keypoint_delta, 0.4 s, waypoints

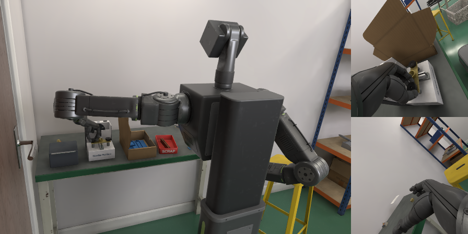R 327 563 1215, -64 -6 76, 77 -4 64, 81, tips 13 -10 103, 18 89 104, 3 90 105, -11 90 102, -24 88 86. L -355 554 1126, 0 100 0, -65 0 -76, 16, tips 14 -26 104, 20 -54 105, 4 -55 105, -9 -35 48, -18 -35 43. Base. Camera 653, 3 34 94, 100 -8 0

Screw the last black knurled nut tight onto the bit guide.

R499500500i500500500r500500500 L500500502506501522499500477t498480492i499508497m500511496r500500500l500500500 B500500500
